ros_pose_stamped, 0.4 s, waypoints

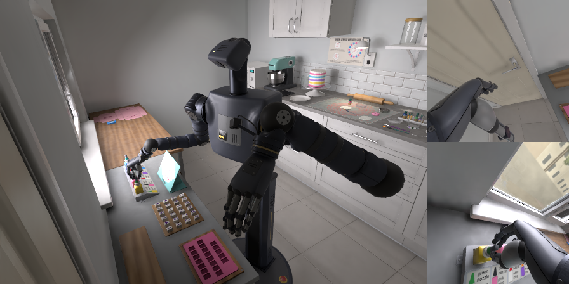R 312 -531 135, 4 -6 -100, 62 -78 7, 14, tips 15 33 125, 23 61 125, 6 61 126, -10 40 66, -22 39 59. L 466 324 474, 0 0 -100, -100 0 0, 96, tips 15 12 123, 21 -106 124, 4 -106 125, -13 -107 122, -28 -104 102. Base. Camera 809 578 860, -64 -63 -44, -67 74 -7
right_pose: {position: {x: 0.3121, y: -0.5307, z: 0.1349}, orientation: {x: 0.944, y: 0.328, z: 0.011, w: 0.034}}
right_gripper: {position: 0.0135}
right_thumb: {thumb_x: 0.0151, thumb_y: 0.0327, thumb_z: 0.1246}
right_index: {index_x: 0.0234, index_y: 0.0613, index_z: 0.1255}
right_middle: {middle_x: 0.0064, middle_y: 0.0612, middle_z: 0.1256}
right_ring: {ring_x: -0.0101, ring_y: 0.0398, ring_z: 0.0657}
right_little: {little_x: -0.0216, little_y: 0.0388, little_z: 0.0595}
left_pose: {position: {x: 0.4655, y: 0.3242, z: 0.4741}, orientation: {x: 0.707, y: -0.707, z: 0.000, w: 0.000}}
left_gripper: {position: 0.0960}
left_thumb: {thumb_x: 0.0151, thumb_y: 0.0120, thumb_z: 0.1231}
left_index: {index_x: 0.0211, index_y: -0.1057, index_z: 0.1242}
left_middle: {middle_x: 0.0040, middle_y: -0.1062, middle_z: 0.1253}
left_ring: {ring_x: -0.0125, ring_y: -0.1069, ring_z: 0.1215}
left_little: {little_x: -0.0281, little_y: -0.1044, little_z: 0.1022}
base: {forward: 0.0000, left: 0.0000, turn_left: 0.000}

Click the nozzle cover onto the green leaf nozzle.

right_pose: {position: {x: 0.3118, y: -0.5315, z: 0.1348}, orientation: {x: 0.945, y: 0.326, z: 0.012, w: 0.033}}
right_gripper: {position: 0.0000}
right_thumb: {thumb_x: 0.0156, thumb_y: 0.0430, thumb_z: 0.1217}
right_index: {index_x: 0.0229, index_y: 0.0560, index_z: 0.1240}
right_middle: {middle_x: 0.0064, middle_y: 0.0550, middle_z: 0.1232}
right_ring: {ring_x: -0.0101, ring_y: 0.0403, ring_z: 0.0637}
right_little: {little_x: -0.0206, little_y: 0.0388, little_z: 0.0575}
base: {forward: 0.0001, left: 0.0000, turn_left: 0.000}
